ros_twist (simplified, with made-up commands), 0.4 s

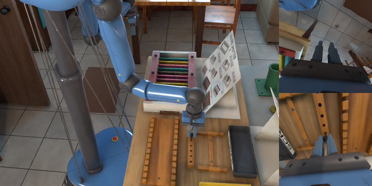R 314 -517 80, 0 0 -100, -88 48 0, 14. L 351 331 147, 6 3 -100, 24 97 4, 20. Base. Camera -171 -1277 1118, 24 71 -66, 93 -36 -6

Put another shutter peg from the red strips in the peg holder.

right_twist: {linear: {x: 0.000, y: 0.000, z: -0.030}, angular: {x: 0.00, y: 0.00, z: 0.00}}
right_gripper: {position: 0.000}
left_twist: {linear: {x: 0.000, y: 0.000, z: 0.000}, angular: {x: 0.00, y: 0.00, z: 0.00}}
left_gripper: {position: 0.020}
cmd_vel: {linear: {x: 0.000, y: 0.000}, angular: {z: 0.000}}
